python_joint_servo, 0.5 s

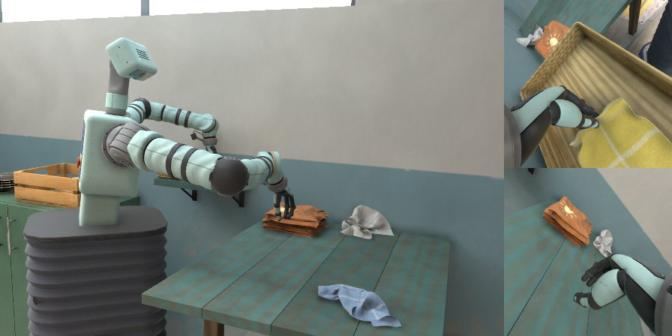R joints 60 67 -55 110 79 -65 49, 525 -195 936, 0 0 -100, 88 48 0, 23, tips 13 22 104, 18 57 106, 4 57 105. L joints 79 93 -79 100 127 -83 3, 436 416 977, -35 34 -87, -62 61 49, 0, tips 12 -33 106, 19 -43 106, 3 -41 107. Torso joints 250. Base. Camera -75 -1502 1324, 35 92 -16, 94 -35 3
right.servo_j([1.051, 1.162, -0.964, 1.920, 1.386, -1.141, 0.863])
right.gripper.move(0.023)
right.move_thumb(0.013, 0.022, 0.104)
right.move_index(0.018, 0.057, 0.106)
right.move_middle(0.004, 0.057, 0.105)
left.servo_j([1.385, 1.622, -1.386, 1.751, 2.220, -1.454, 0.047])
left.gripper.move(0.000)
left.move_thumb(0.012, -0.033, 0.106)
left.move_index(0.019, -0.043, 0.106)
left.move_middle(0.003, -0.041, 0.107)
torso.move(0.250)
base.move(0.000, 0.000, 0.000)

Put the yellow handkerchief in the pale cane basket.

right.move_thumb(0.013, 0.021, 0.104)
right.move_index(0.018, 0.058, 0.106)
left.gripper.move(0.024)
left.move_thumb(0.013, -0.021, 0.104)
left.move_index(0.018, -0.058, 0.105)
left.move_middle(0.003, -0.057, 0.105)
